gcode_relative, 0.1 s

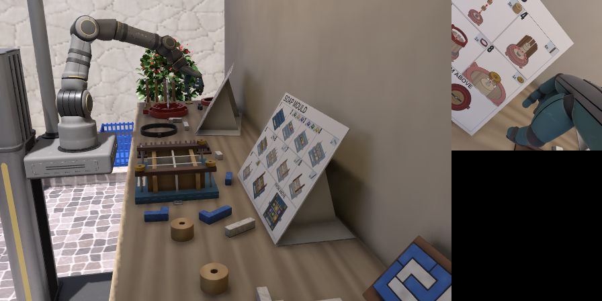R 500 186 185, 0 0 -100, 96 -27 0, 22, tips 12 15 104, 13 63 105, 5 36 62. Base. Camera 325 -1474 490, 17 93 -32, 98 -18 0

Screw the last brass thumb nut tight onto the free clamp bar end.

G91 G1 X0.1 Y0.4 Z-0.1 A0.0 B0.0 C0.0 S21.9
M100 (base) 1.8 32.2 0.1
